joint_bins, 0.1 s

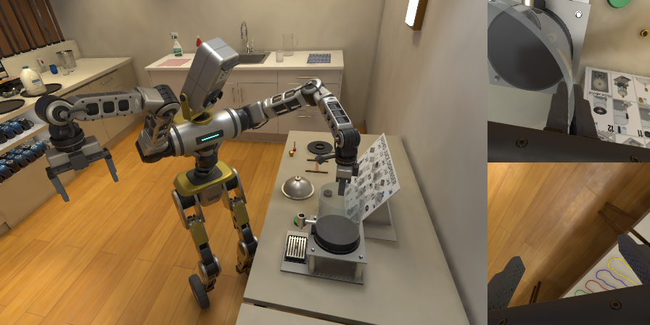R joints 142 -13 97 79 41 104 105, 346 -429 515, 0 0 -100, -10 100 0, 110. L joints -56 139 45 78 -59 74 -115, 526 303 267, 4 -3 -100, -66 75 -5, 4. Torso joints 418. Base. Camera 1064 -352 941, -74 38 -55, 50 86 -8

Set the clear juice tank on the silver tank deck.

128 128 128 128 128 128 128 255 127 130 128 126 129 129 128 0 128 128 128 128
